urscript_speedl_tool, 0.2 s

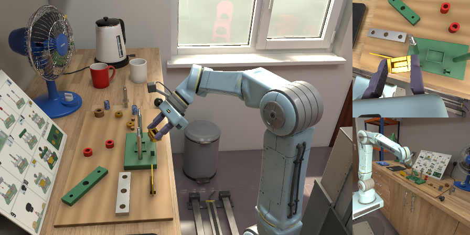R -62 524 750, -70 63 -34, -44 0 90, 39. Base. Camera 664, 1 54 84, 100 -1 0

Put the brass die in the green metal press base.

speedl(in_tool([-0.098, 0.144, 0.055, -0.54, 0.00, 0.46]), a=5)
rq_move(150)
set_base([0.000, 0.000, 0.00])
